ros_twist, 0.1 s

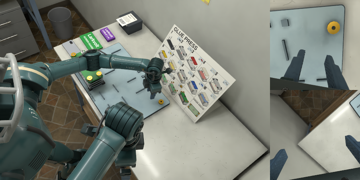R 404 -102 437, 0 0 -100, 0 100 0, 110. L 558 311 85, -1 -1 -100, 21 -98 1, 38. Base. Camera 393 -297 1054, 7 54 -84, 100 -8 4

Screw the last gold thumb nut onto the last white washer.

right_twist: {linear: {x: 0.000, y: 0.000, z: 0.000}, angular: {x: 0.00, y: 0.00, z: 0.00}}
right_gripper: {position: 0.110}
left_twist: {linear: {x: 0.156, y: -0.052, z: -0.027}, angular: {x: -0.03, y: 0.02, z: 0.82}}
left_gripper: {position: 0.038}
cmd_vel: {linear: {x: 0.000, y: 0.000}, angular: {z: 0.00}}
